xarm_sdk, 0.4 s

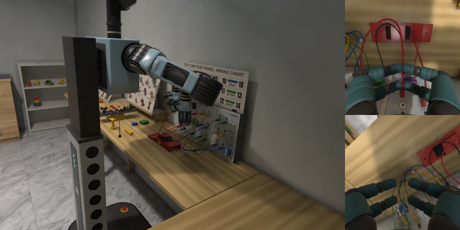R 320 -209 187, 0 0 -100, 56 83 0, 18, tips 19 -18 109, 19 17 109, -19 17 109, -19 -17 109. L 425 1 178, 0 0 -100, 1 100 0, 0, tips 19 6 110, 19 -7 110, -19 -9 109, -19 9 109. Base. Camera -374 -1023 593, 57 76 -31, 80 -59 5
right.set_servo_cartesian([319.8, -209.4, 187.3, 179.9, -0.2, 145.8])
right.set_gripper_position(140)
right.move_thumb(18.6, -17.5, 109.1)
right.move_index(18.6, 17.0, 109.1)
right.move_middle(-18.6, 17.4, 109.0)
right.move_ring(-18.6, -17.4, 109.3)
left.set_servo_cartesian([425.2, 1.1, 177.6, 180.0, -0.2, 179.6])
left.set_gripper_position(0)
left.move_thumb(18.6, 6.0, 109.6)
left.move_index(18.6, -7.3, 109.7)
left.move_middle(-18.6, -9.4, 109.0)
left.move_ring(-18.6, 9.0, 108.9)
base.move(0.0, 0.0, 0.0)

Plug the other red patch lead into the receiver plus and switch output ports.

right.set_servo_cartesian([319.8, -221.1, 185.0, 180.2, 0.0, 144.8])
right.set_gripper_position(138)
right.move_thumb(18.6, -17.8, 109.0)
right.move_index(18.6, 17.6, 109.7)
right.move_middle(-18.6, 17.2, 108.9)
right.move_ring(-18.6, -17.4, 109.4)
left.set_servo_cartesian([435.8, 1.5, 171.9, 180.1, 0.1, 179.6])
left.move_thumb(18.6, 2.7, 107.3)
left.move_index(18.6, -3.2, 107.5)
left.move_middle(-18.6, -6.8, 107.6)
left.move_ring(-18.6, 6.9, 107.5)
base.move(0.1, 0.0, 0.0)
